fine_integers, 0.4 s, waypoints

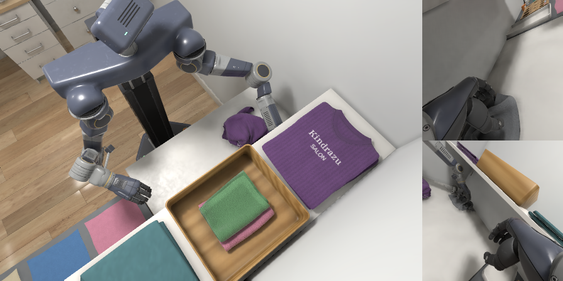R 384 -228 289, 28 19 -94, 77 54 34, 30, tips 15 24 124, 21 69 126, 4 69 125, -13 70 122, -27 72 109. L 628 240 91, 10 -9 -99, -70 70 -14, 57, tips 15 -11 125, 21 -83 126, 4 -83 125, -13 -83 121, -28 -85 109. Base. Camera 691 -122 1286, -30 21 -93, 58 81 0
38386,-22767,28892,13528,26168,4561,2980,1520,2436,12416,2091,6884,12551,410,6946,12486,-1266,7006,12194,-2745,7212,10936,62841,23994,9129,-11820,28382,-1907,5706,1495,-1085,12485,2064,-8285,12554,394,-8299,12549,-1292,-8318,12126,-2784,-8543,10904,0,0,0

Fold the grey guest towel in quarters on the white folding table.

38386,-22774,28891,13526,26166,4558,3001,1532,2402,12422,2092,6878,12553,406,6937,12450,-1270,7070,12200,-2743,7214,10935,64584,22168,3245,-14861,27454,-620,5744,1495,-1085,12385,2059,-8229,12555,397,-8231,12554,-1294,-8261,12126,-2779,-8509,10902,0,2,0
